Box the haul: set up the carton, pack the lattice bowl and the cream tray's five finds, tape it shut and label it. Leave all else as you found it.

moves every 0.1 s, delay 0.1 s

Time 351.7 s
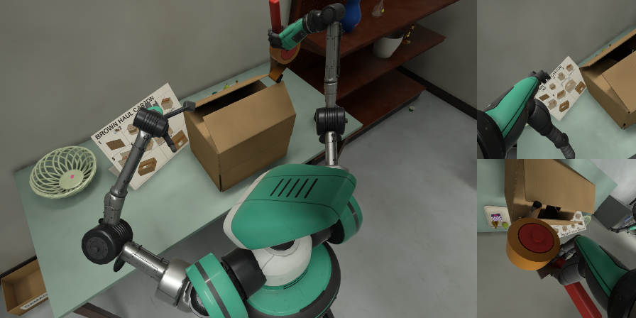C553 R534636489449523583451572451011t515533624i521557625m503562627r487552621l473554609e578674419 L445666401507598517547512412096t515536606i522371607m503370609r488369604l469375583e416679316

R520522515501499498500 L530512548498497498500
R520522515501499498500 L530512548498496498500
R519521515502500498500 L529512548498496499500
R518521515502500498500 L529512547498497499500
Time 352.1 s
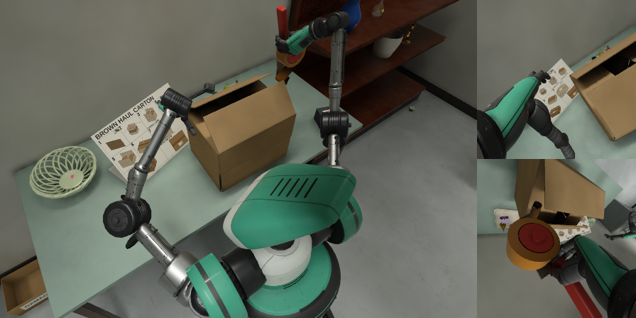C553 R542645495449522583453574451011t515533624i521557625m503562627r487552621l473554609e583679420 L456671420509599513551507414096t515536606i522371607m503370609r488369604l469375583e427675331

R519520515 L529512547498497499500
R520520515501500498500 L530512547498497498500
R520521515502500498500 L530512547497497498500e553485528
R518520513 L528512544498497499500e554482521
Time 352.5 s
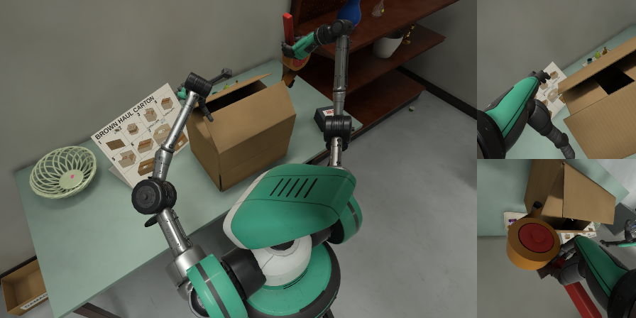C553 R550655503449521584455576453011t515533624i521557625m503562627r487552621l473554609e588685420 L469677441511599508555501416096t515536606i522371607m503370609r488369604l469375583e448671347

R512513508 L518506529500497500500e538485510
hold
hold
hold
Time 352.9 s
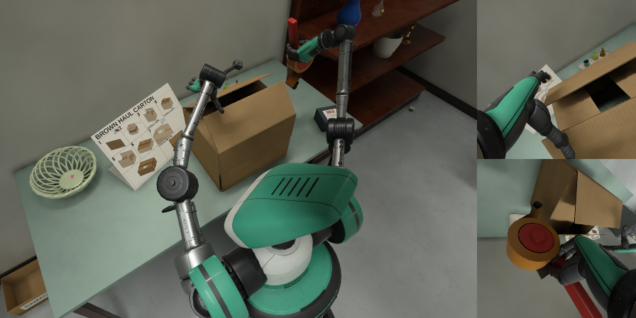C553 R554659505449521584455576454011t515533624i521557625m503562627r487552621l473554609e590687420 L474679449511599508557500418096t515536606i522371607m504370609r488369604l469375583e458667350

L499499499
hold
Rt496531486i500488495r501496499
hold
